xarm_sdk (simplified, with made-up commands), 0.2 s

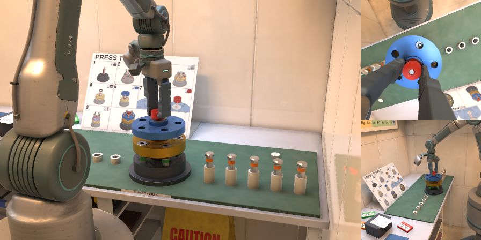R 484 87 192, 0 0 -100, 35 94 0, 39. Base. Camera -405 -563 556, 80 50 -34, 53 -85 -1
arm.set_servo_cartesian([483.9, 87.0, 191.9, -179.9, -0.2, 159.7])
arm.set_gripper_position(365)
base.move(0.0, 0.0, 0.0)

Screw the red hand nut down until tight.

arm.set_servo_cartesian([491.7, 80.5, 192.5, -180.1, 0.2, 130.7])
arm.set_gripper_position(271)
base.move(0.0, -0.1, 0.0)
